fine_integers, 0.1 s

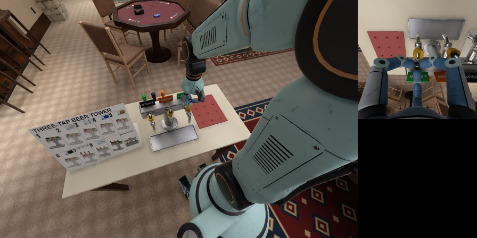R 333 -55 295, 0 -1 -100, 66 75 0, 13, tips 0 -14 132, 12 7 132, -14 8 132. Base. Camera 32 177 741, 46 -26 -85, -49 -87 0
33315,-5474,29473,11073,29338,-56,1330,0,-1421,13183,1188,674,13172,-1401,789,13193,0,0,0

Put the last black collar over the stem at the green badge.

33234,-5193,28373,11084,29393,31,0,0,-1169,13047,857,420,12949,-1091,503,12993,1,1,0
